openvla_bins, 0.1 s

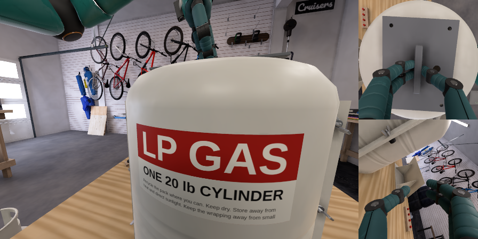R 452 134 223, -66 -12 75, 28 -96 9, 30, tips 0 -24 145, 12 23 146, -12 23 147. L 63 -118 246, 26 96 10, -28 17 -95, 7, tips 0 12 145, 12 -13 146, -12 -13 146. Base. Head 34 9. Camera 1067, 0 -99 -15

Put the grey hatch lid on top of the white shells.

128 128 128 128 128 128 61 128 128 128 128 128 128 128 128 128 128 127 127 128 128 128 0 128 128 128 128 128 128 128 128 128 128 128 128 128 128
